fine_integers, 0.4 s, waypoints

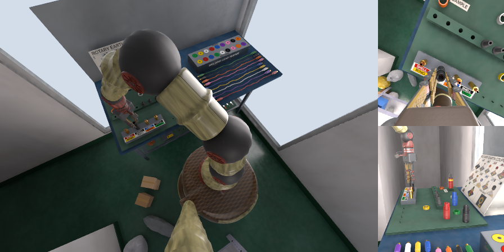R 510 272 975, 1 2 -100, 50 -87 -1, 24. Camera 30 166 1736, 36 -20 -91, -48 -88 0
50980,27174,97457,-30237,-8031,-235,2428

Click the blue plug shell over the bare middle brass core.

50979,27200,97509,-30182,-8013,-140,3371
